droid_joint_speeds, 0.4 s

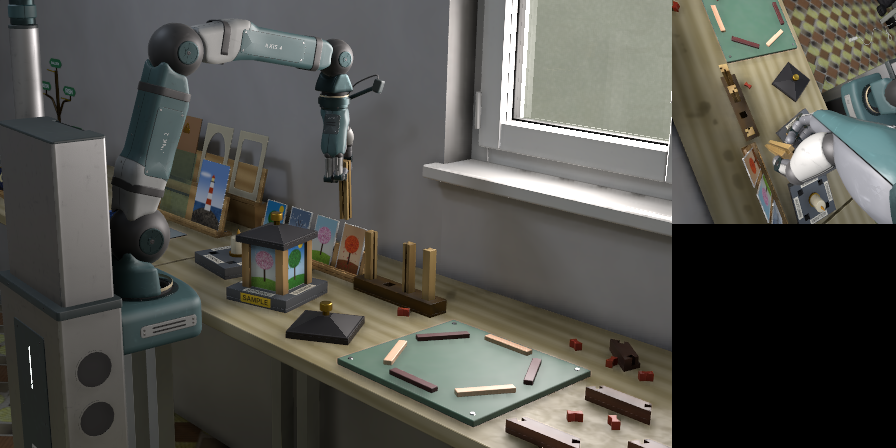R joints 1 9 92 78 151, 543 -9 260, 54 28 -80, -70 -37 -61, 12, tips 17 45 120, 23 71 98, 5 73 103. Torso joints 496. Base. Camera -761 -1630 710, 60 76 -26, 79 -62 1

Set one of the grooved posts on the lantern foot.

[-0.47, -0.21, 0.32, -0.13, -0.20, 1.00, 0.000, 0.000, 0.000, 0.000, 0.000, 0.000, 0.000, 0.000, 0.000, 0.000, 0.000, 0.000, 0.000]
